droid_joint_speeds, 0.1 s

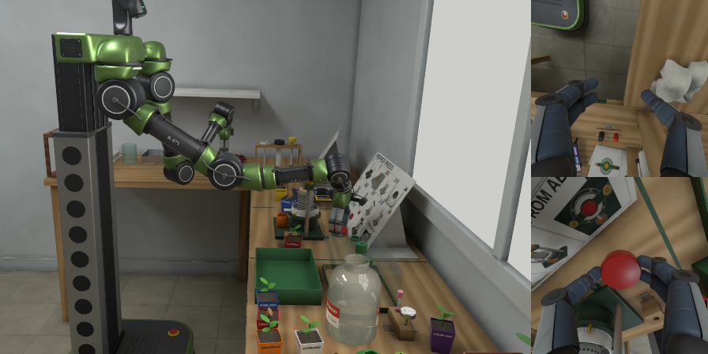R joints 0 50 50 35 -79 119, 773 -163 871, 0 0 -100, -50 -87 0, 47, tips 0 -32 145, 12 32 146, -12 32 146. L joints 45 11 129 -29 -108 -150, 333 545 944, 0 0 -100, -4 100 0, 60, tips 0 39 145, 12 -38 147, -12 -38 146. Torso joints 549. Base. Camera 490 -1621 1451, 2 96 -27, 100 -1 3

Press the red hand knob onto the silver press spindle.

[-0.04, 0.12, 0.46, -0.04, -0.46, 0.35, 0.75, 0.000, 0.000, 0.000, 0.000, 0.000, 0.000, 0.000, 0.000, 0.000, 0.00, 0.00, 0.00, 0.00, 0.00, 0.00, 0.52, 0.000, 0.000, 0.000, 0.000, 0.000, 0.000, 0.000, 0.000, 0.000, 0.000, 0.000, 0.000, 0.00]
